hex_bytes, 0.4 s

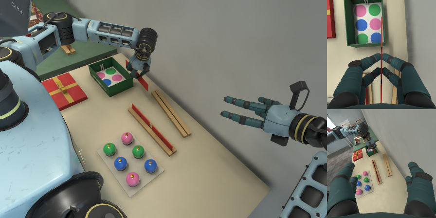R 245 388 361, -45 45 77, 89 30 35, 112, tips 19 -66 131, 19 66 131, -19 66 131, -19 -66 131. L -77 601 736, -22 92 31, 82 0 57, 0, tips 19 7 130, 19 -7 130, -19 -7 130, -19 7 130. Base. Camera 743, 6 75 66, 100 -7 0

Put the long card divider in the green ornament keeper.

7F87F5806800800800000800800800800800800800800800800800800BC36729C184080977EFFF800800800800800800800800800800800800800800800
